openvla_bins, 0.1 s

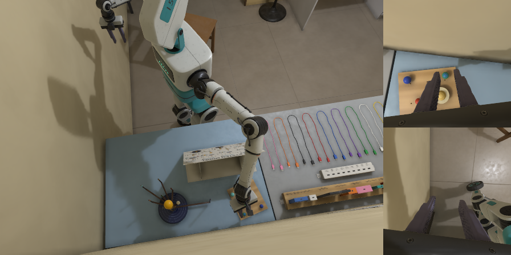R -460 -558 1472, 5 41 91, 100 -7 -3, 52. L 281 457 1223, 20 68 71, -91 39 -12, 30. Base. Camera 1395, -5 -41 -91

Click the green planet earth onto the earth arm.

128 128 128 128 128 128 103 129 129 129 128 129 129 61 128 128 128
